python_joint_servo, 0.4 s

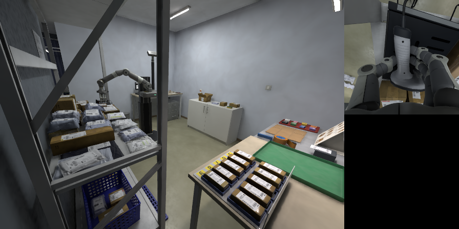R joints 96 52 -12 68 -3 68 -140, -76 -695 1007, 5 -8 -100, 98 18 4, 28, tips 0 -22 173, 30 26 179, 0 29 180, -30 51 180. Torso joints 846. Base. Camera 2100 -824 1434, -80 52 -31, 54 84 3
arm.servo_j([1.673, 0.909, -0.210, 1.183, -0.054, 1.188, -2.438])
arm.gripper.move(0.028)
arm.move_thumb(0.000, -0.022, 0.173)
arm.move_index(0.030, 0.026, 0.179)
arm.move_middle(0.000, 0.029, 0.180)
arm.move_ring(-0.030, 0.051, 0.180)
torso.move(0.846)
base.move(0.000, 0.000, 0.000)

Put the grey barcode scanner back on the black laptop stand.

arm.servo_j([1.675, 0.928, -0.203, 1.193, -0.038, 1.148, -2.429])
arm.gripper.move(0.013)
arm.move_thumb(0.000, 0.001, 0.164)
arm.move_index(0.030, 0.007, 0.173)
arm.move_middle(0.000, 0.009, 0.174)
arm.move_ring(-0.030, 0.050, 0.180)
